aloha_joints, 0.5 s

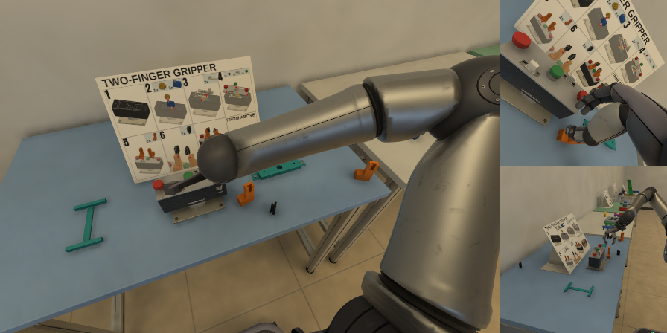R joints 141 39 52 130 -100 -66 97, 439 -66 132, 0 0 -100, 99 -15 0, 28, tips 13 19 104, 19 59 105, 5 60 106, -8 34 56. Torso joints 718. Base. Head -20 49. Camera 124 -28 539, 62 -23 -75, -34 -94 0
[2.455, 0.672, 0.911, 2.262, -1.751, -1.153, 1.698, 0.34, 0.013, 0.019, 0.104, 0.019, 0.059, 0.105, 0.005, 0.060, 0.106, -0.008, 0.034, 0.056, 0.718, 0.000, 0.000, 0.000, -0.350, 0.850]

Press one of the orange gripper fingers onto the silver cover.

[2.469, 1.089, 0.687, 2.314, -1.926, -0.920, 1.133, 0.34, 0.013, 0.019, 0.104, 0.019, 0.059, 0.105, 0.005, 0.059, 0.105, -0.008, 0.034, 0.056, 0.719, 0.000, 0.000, 0.000, -0.350, 0.850]
